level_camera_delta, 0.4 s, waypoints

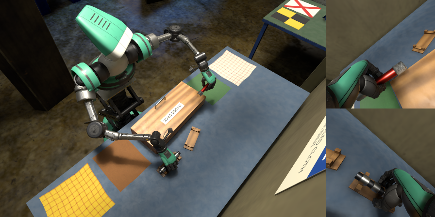R 66 1217 450, 0 100 0, 73 0 -69, 47, tips 15 16 124, 21 78 125, 4 78 125, -12 78 122, -28 80 109. L 313 1085 921, 0 100 -1, -72 0 70, 5, tips 15 -33 124, 22 -54 126, 5 -51 124, -13 -51 121, -27 -62 109. Base. Camera 2069, 2 82 57, 100 -2 0

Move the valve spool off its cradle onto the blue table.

R500500500500500500488t500506500i500493500m500492500r500492500l500492500 L500498500500500500495t503463482i497526487m500502499r502507497l501502499 B500500500
